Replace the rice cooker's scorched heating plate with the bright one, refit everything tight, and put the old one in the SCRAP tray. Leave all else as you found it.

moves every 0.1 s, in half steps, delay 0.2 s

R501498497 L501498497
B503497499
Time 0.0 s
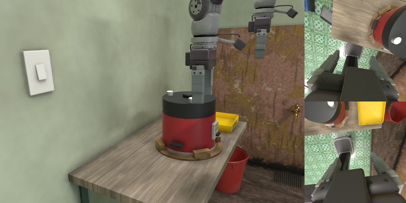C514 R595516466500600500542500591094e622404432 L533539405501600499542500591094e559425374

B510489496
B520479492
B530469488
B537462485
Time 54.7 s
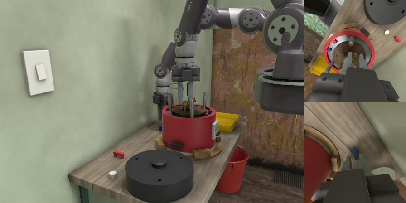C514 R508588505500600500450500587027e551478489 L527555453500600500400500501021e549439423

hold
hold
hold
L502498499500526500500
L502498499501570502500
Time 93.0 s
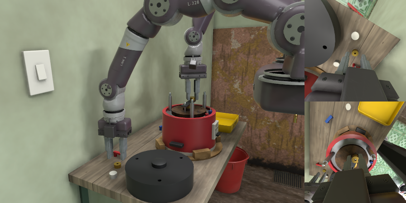C514 R535554470500600500599500515021e573439467 L468591423500600500403500525036e508478408

R503498501499384498500e492498503 Le502502499
R503498501499384498500
R500498500498386501500
R500498500498386501500
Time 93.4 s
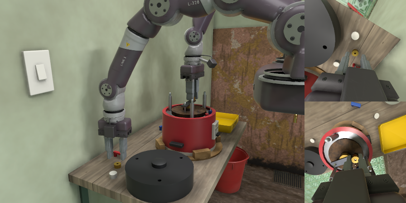C514 R535554470500600500546500589021e572438467 L468591423500600500403500525036e508478408

R500498500498386501500
R502498499500386500500
R502498499500384500500
R502498499498384501500
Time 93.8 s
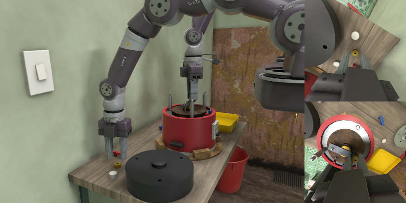C514 R535554470500600500465500594021e572438467 L468591423500600500403500525036e508478408

R502498499498386501500
R502498499499386498500
R502498499500384500500
R502498499500384500500
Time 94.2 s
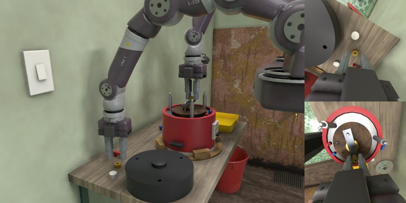C514 R535554470500600500407500537021e572438467 L468591423500600500403500525036e508478408

R502498499500386500500
R502498499498386501500
R502498499497386499500
R502498499499384498500
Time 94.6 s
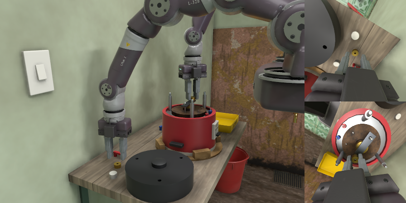C514 R535554470500600500410500456021e572438467 L468591423500600500403500525036e508478408

R502498499500392500500
R502498499498432501500
R502498499498474501500
hold
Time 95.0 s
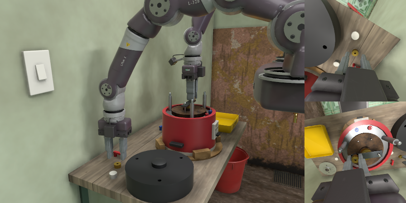C514 R535554470500600500468500405021e572438467 L468591423500600500403500525036e508478408

hold
R502498499500500500511
hold
hold
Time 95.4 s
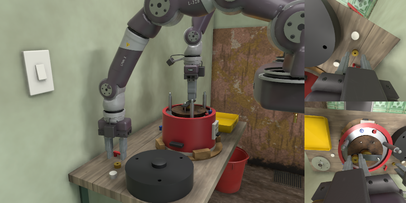C514 R535554470500600500472500404021e572438467 L468591423500600500403500525036e508478408

R504498501
R504498501500508500500
R503498501500546500500
R502498499500588500500
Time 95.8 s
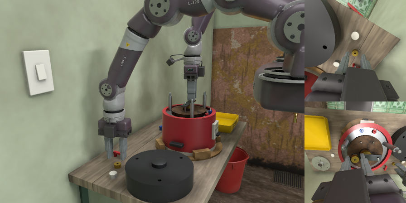C514 R535554470500600500472500404032e572438467 L468591423500600500403500525036e508478408

R502500499501610502500
R503498501501616502500
R503498501500616500500
R502498499500614500500
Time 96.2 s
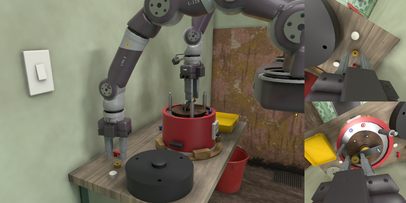C514 R535554470500600500421500439032e573438467 L468591423500600500403500525036e508478408

R502498499502614499500
R503498501502614499500
R503498501500616500500
R502498499500616500500
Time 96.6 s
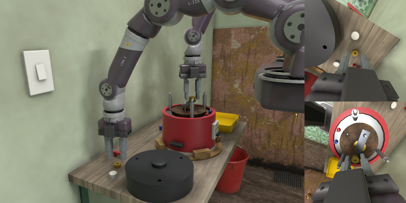C514 R535554470500600500400500508032e573438467 L468591423500600500403500525036e508478408

R502498499500614500500
R504500501500614500500
R504500501502614499500
R502498499502614499500
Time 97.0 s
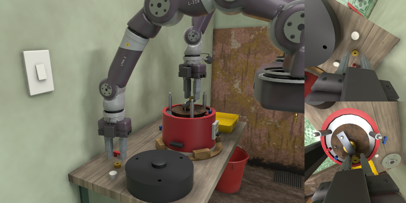C514 R534554470500600500448500585032e573438467 L468591423500600500403500525036e508478408

R502498499500616500500
R503498501501616502500
R504500501500614500500
R504498499500614500500
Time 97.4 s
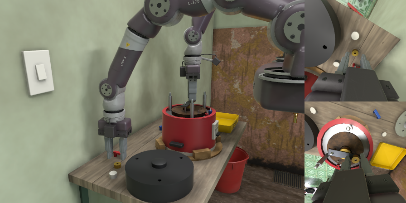C514 R535554470500600500529500596032e573438467 L468591423500600500403500525036e508478408

R502498499500614500500
R503498501502614499500
R503500501502614499500
R502500499501616502500
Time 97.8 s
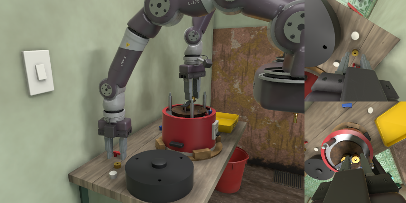C514 R535554470500600500585500552032e573438467 L468591423500600500403500525036e508478408

R504498499501616502500
R504498501500614500500
R503498501500614500500
R503498501500608500500
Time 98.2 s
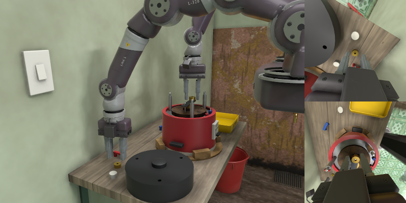C514 R535554470500600500596500471032e573439467 L468591423500600500403500525036e508478408

R502498499502568499500
R502498499502526499500
hold
R503498501501500502468
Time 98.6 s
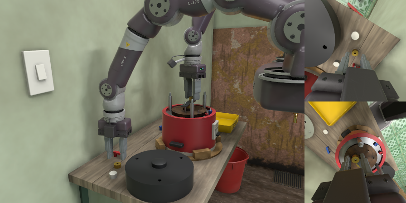C514 R535554470501600500555500416032e573439467 L468591423500600500403500525036e508478408

hold
hold
hold
R503500501500492500500
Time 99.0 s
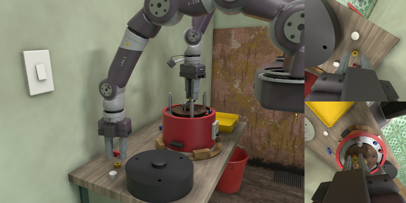C514 R535554470500600500553500415021e573439467 L468591423500600500403500525036e508478408

R503500501500452500500
R503500501498410501500
R503500501498390501500
R503500501500386500500
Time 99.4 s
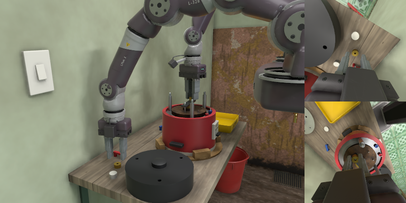C514 R535554470500600500578500437021e573439467 L468591423500600500403500525036e508478408

R503500501500386500500
R503500501500386500500
R503500501500384500500
R503500501499384498500
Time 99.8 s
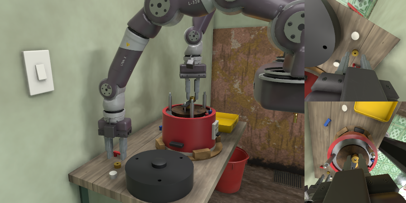C514 R535554470500600500599500514021e573439467 L468591423500600500403500525036e508478408

R503500501499386498500
R503500501498386501500
R503500501498386501500
R500498500500384500500
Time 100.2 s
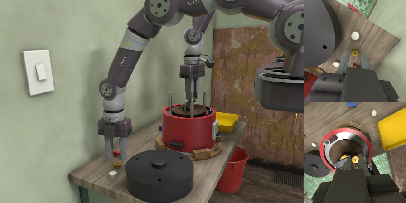C514 R535554470500600500555500583021e573438467 L468591423500600500403500525036e508478408

R500498500500384500500
R500498500498386501500
R502498499498386501500
R502498499500386500500
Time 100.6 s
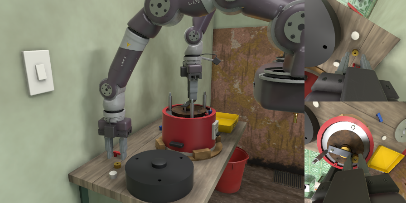C514 R535554470500600500475500597021e573439467 L468591423500600500403500525036e508478408

R502498499500386500500
R502498499498384501500
R502498499498384501500
R502498499500386500500
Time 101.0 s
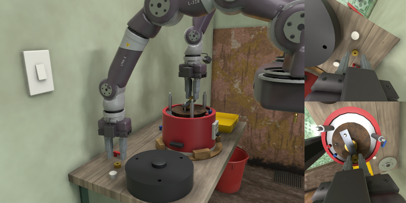C514 R535554470500600500417500555021e573438467 L468591423500600500403500525036e508478408

R502498499500386500500
R502498499500386500500
R502498499500386500500
R502498499499384498500
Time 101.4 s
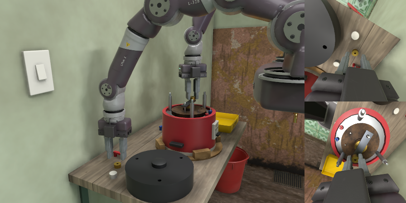C514 R535554470500600500406500465021e573439467 L468591423500600500403500525036e508478408

R502498499499384498500
R502498499498392501500
R502498499498432501500
R502498499500474500500
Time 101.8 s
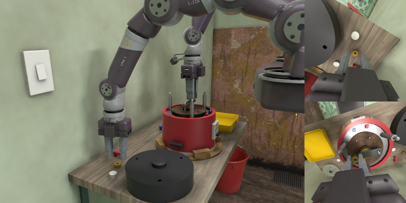C514 R535554470500600500462500408021e573439467 L468591423500600500403500525036e508478408

hold
hold
R504498499500500500511
hold
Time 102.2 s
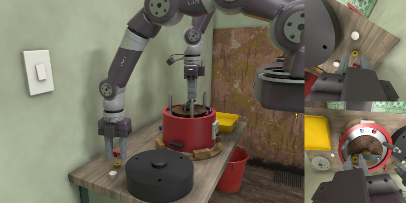C514 R535554470500600500473500404021e573439467 L468591423500600500403500525036e508478408

hold
R503500501
R503500501498508501500
R503498501500548500500
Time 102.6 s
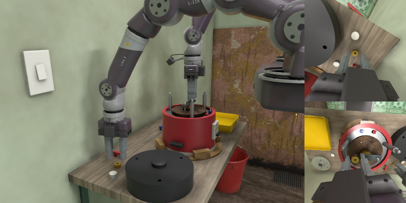C514 R535554470500600500473500404032e573439467 L468591423500600500403500525036e508478408

R503498501500590500500
R502498499501610502500
R502498499501614502500
R502498499502614499500
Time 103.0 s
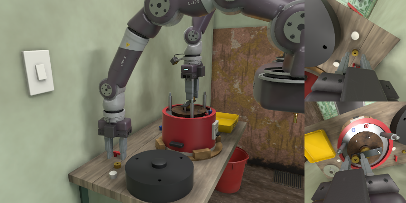C514 R535554470500600500427500431032e574439467 L468591423500600500403500525036e508478408

R503500501500616500500
R503500501500616500500
R504498501500614500500
R504498499500614500500
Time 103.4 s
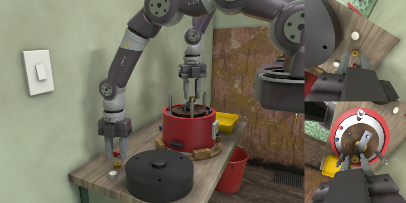C514 R535554470500600500400500508032e574439467 L468591423500600500403500525036e508478408

R504498499500614500500
R502500499500614500500
R503500501502616499500
R503498501500616500500
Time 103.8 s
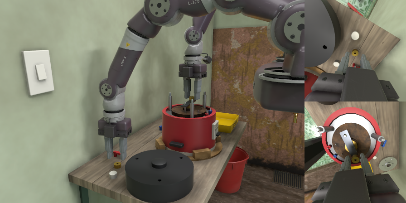C514 R535554470499600500439500579032e574439467 L468591423500600500403500525036e508478408

R502498499500614500500
R502498499500614500500
R504498501500614500500
R504498501500616500500
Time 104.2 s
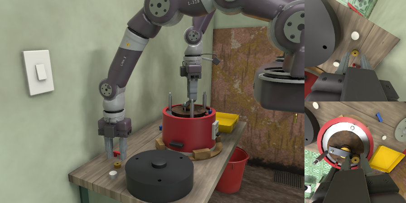C514 R535554470500600500508500600032e574439467 L468591423500600500403500525036e508478408

R503500501500616500500
R502500499500614500500
R502498499500614500500
R502498499500614500500
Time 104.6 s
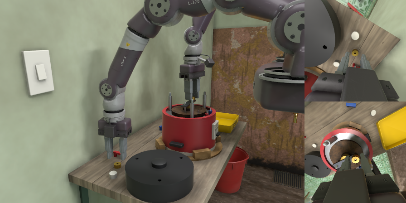C514 R535554470500600500585500552032e574439467 L468591423500600500403500525036e508478408

R503498501502614499500
R504500501502616499500
R502498499501616502500
R502498499501614502500
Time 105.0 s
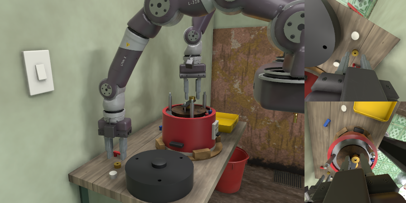C514 R535554470501600500596499472032e573439467 L468591423500600500403500525036e508478408

R503498501500606500500
R503498501500568500500
R503498501502526499500
hold
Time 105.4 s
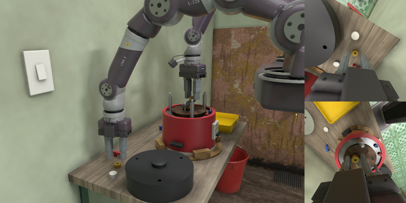C514 R535554470500600499557499418032e574439467 L468591423500600500403500525036e508478408

R502500499500500500468
hold
hold
hold
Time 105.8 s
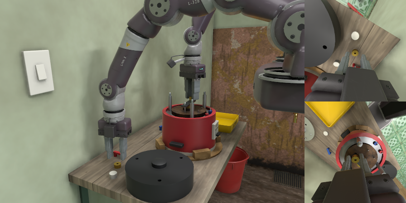C514 R535554470501600500553500415021e573439467 L468591423500600500403500525036e508478408

R502498499501492502500
R502498499501454502500
R502498499498412501500
R503498501498390501500
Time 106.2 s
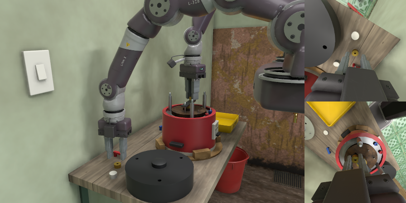C514 R535554470500600500558500418021e574439467 L468591423500600500403500525036e508478408

R503498501498386501500
R503498501500386500500
R503498501500384500500
R502498499498384501500
